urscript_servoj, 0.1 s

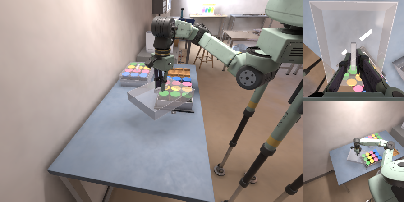R joints 47 107 -70 113 -66 101 18, 628 95 169, 1 0 -100, 79 -61 0, 13. Torso joints 596. Base. Camera 546 680 506, 18 -80 -58, -98 -21 -1
servoj([0.8237, 1.8684, -1.2185, 1.9683, -1.1588, 1.7569, 0.3208])
rq_move(227)
set_torso([0.596])
set_base([0.000, 0.000, 0.0000])

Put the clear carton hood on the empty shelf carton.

servoj([0.9241, 1.8558, -1.1869, 2.0248, -1.1386, 1.7766, 0.1182])
rq_move(235)
set_base([0.000, 0.000, 0.0002])
